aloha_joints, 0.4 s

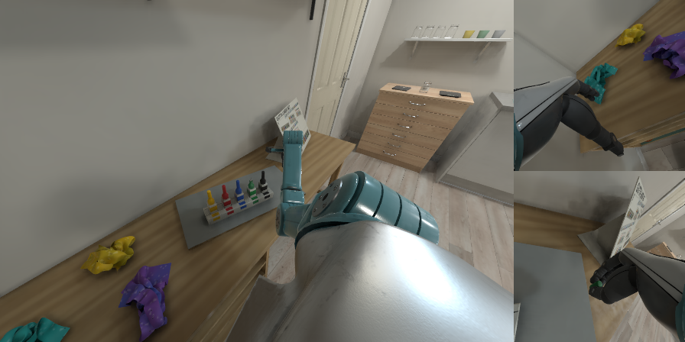R joints 28 24 60 91 -11 -85 5, 325 -711 887, 0 0 -100, 31 -95 0, 5, tips 15 36 124, 24 55 125, 6 56 125. L joints 12 9 -17 144 0 -114 19, 374 179 914, -6 0 -100, -100 0 6, 96, tips 15 12 123, 21 -106 124, 4 -106 125. Torso joints 302. Base. Head -60 38. Camera 113 -75 1370, 39 -68 -61, -87 -50 0
[0.211, 0.160, -0.293, 2.510, -0.006, -1.984, 0.329, 1.00, 0.015, 0.012, 0.123, 0.021, -0.106, 0.124, 0.004, -0.106, 0.125, 0.493, 0.422, 1.040, 1.594, -0.193, -1.484, 0.084, 0.05, 0.015, 0.036, 0.124, 0.024, 0.055, 0.125, 0.006, 0.056, 0.125, 0.302, 0.000, 0.000, 0.000, -1.048, 0.662]

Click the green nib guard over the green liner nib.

[0.212, 0.160, -0.293, 2.510, -0.006, -1.984, 0.329, 1.00, 0.015, 0.012, 0.123, 0.021, -0.106, 0.124, 0.004, -0.106, 0.125, 0.559, 0.336, 0.886, 1.851, -0.325, -1.731, 0.154, 0.00, 0.016, 0.048, 0.121, 0.022, 0.049, 0.123, 0.006, 0.052, 0.123, 0.302, 0.000, 0.000, 0.000, -1.048, 0.662]
